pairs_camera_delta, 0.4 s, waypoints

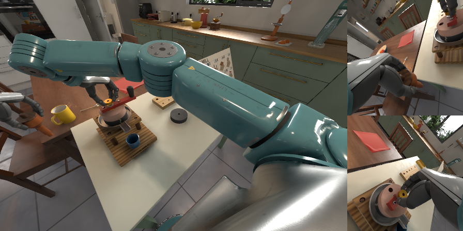R -266 -61 463, -1 70 71, 49 -62 61, 24, tips 15 27 124, 21 66 125, 4 67 125. L -502 14 409, 0 70 71, 2 71 -70, 46, tips 16 -14 124, 21 -74 125, 4 -75 125. Base. Camera 494, 0 -70 -71

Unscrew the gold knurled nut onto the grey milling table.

R: position x=+0 y=+0 z=+0 rotation rx=+0.3 ry=-6.2 rz=-7.0 grip=-16 thumb thumb_x=+1 thumb_y=+11 thumb_z=-3 index index_x=+0 index_y=-6 index_z=-1 middle middle_x=+0 middle_y=-3 middle_z=+0 | L: position x=+0 y=+0 z=+0 grip=-15 thumb thumb_x=+1 thumb_y=-28 thumb_z=-6 index index_x=-1 index_y=+17 index_z=-4 middle middle_x=+0 middle_y=+10 middle_z=-3 | base forward=+0 left=+0 turn_left=+0.0
